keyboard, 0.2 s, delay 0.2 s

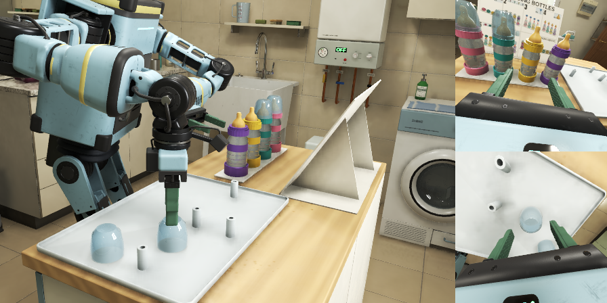R -89 335 685, -1 100 -1, 16 -1 -99, 75. L -27 313 1218, 84 17 -52, -53 1 -85, 74. Base. Camera 416, 1 31 95, 100 -5 0

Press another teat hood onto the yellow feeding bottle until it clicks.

R> d1 f22
